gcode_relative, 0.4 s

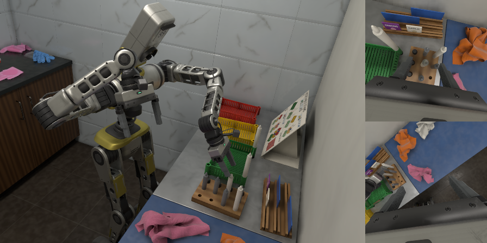R 408 -331 442, 42 -7 -91, -17 -98 0, 110. L 591 -17 180, 56 11 -82, 20 -98 0, 66. Base. Camera 920 -899 936, -47 71 -52, 80 59 9

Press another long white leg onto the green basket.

T2 G91 G1 X4.8 Y0.6 Z-19.8 A0.0 B0.0 C0.0 S42.1
